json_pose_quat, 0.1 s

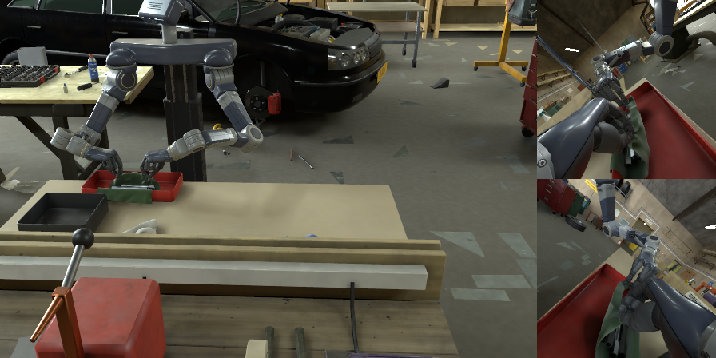R 468 -145 906, 0 38 -92, -1 92 38, 0, tips 16 43 124, 23 53 124, 6 47 125, -10 43 56, -22 42 51. L 468 -19 903, 0 -39 -92, 0 92 -39, 0, tips 13 -44 123, 23 -55 125, 2 -53 125, -10 -43 56, -22 -42 51. Base. Camera 2276 541 1744, -90 -5 -43, -5 100 -1
{"right": {"position": [0.468, -0.145, 0.906], "rotation": [0.002, 0.003, -0.981, -0.196], "gripper": 0.000, "thumb": [0.016, 0.043, 0.124], "index": [0.023, 0.053, 0.124], "middle": [0.006, 0.047, 0.125], "ring": [-0.010, 0.043, 0.056], "little": [-0.022, 0.042, 0.051]}, "left": {"position": [0.468, -0.019, 0.903], "rotation": [0.002, -0.001, -0.980, 0.198], "gripper": 0.000, "thumb": [0.013, -0.044, 0.123], "index": [0.023, -0.055, 0.125], "middle": [0.002, -0.053, 0.125], "ring": [-0.010, -0.043, 0.056], "little": [-0.022, -0.042, 0.051]}, "base": [0.000, 0.000, 0.000]}

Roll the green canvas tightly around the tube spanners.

{"right": {"position": [0.471, -0.145, 0.907], "rotation": [0.001, 0.003, -0.979, -0.204], "thumb": [0.019, 0.069, 0.111], "index": [0.021, 0.043, 0.120], "middle": [0.005, 0.034, 0.117], "little": [-0.021, 0.042, 0.051]}, "left": {"position": [0.471, -0.018, 0.906], "rotation": [-0.001, 0.000, -0.979, 0.206], "thumb": [0.018, -0.068, 0.111], "index": [0.021, -0.044, 0.120], "middle": [0.005, -0.040, 0.118]}}
